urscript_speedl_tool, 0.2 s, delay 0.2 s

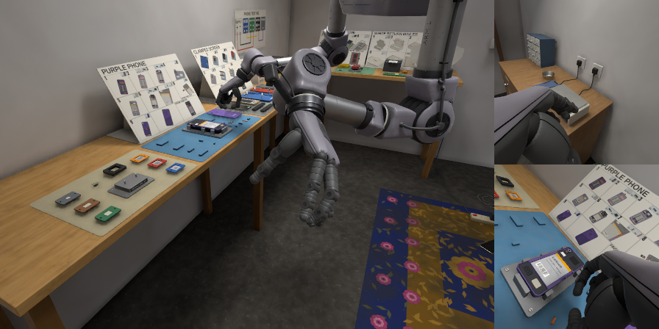R -78 382 1191, -1 100 -6, -100 0 6, 7, tips 16 31 109, 22 62 109, 5 43 74, -11 40 66, -27 38 60. L 50 252 369, -55 75 -37, -61 -5 79, 96, tips 15 12 123, 26 -105 124, 5 -106 125, -16 -106 122, -40 -102 103. Base. Camera 457, 0 48 88, 100 1 0

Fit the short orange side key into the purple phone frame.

speedl(in_tool([-0.005, -0.002, 0.042, 0.00, 0.00, 0.00]), a=5) # right
rq_move(237) # right
set_thumb([0.000, 0.000, 0.000]) # right
set_index([0.000, 0.000, 0.000]) # right
set_middle([0.000, 0.000, 0.000]) # right
set_ring([0.000, 0.000, 0.000]) # right
set_little([0.000, 0.000, 0.000]) # right
speedl(in_tool([0.000, 0.000, 0.000, 0.00, 0.00, 0.00]), a=5) # left
rq_move(0) # left
set_thumb([0.000, 0.000, 0.000]) # left
set_index([0.000, 0.000, 0.000]) # left
set_middle([0.000, 0.000, 0.000]) # left
set_ring([0.000, 0.000, 0.000]) # left
set_little([0.000, 0.000, 0.000]) # left
set_base([0.000, 0.000, 0.00])
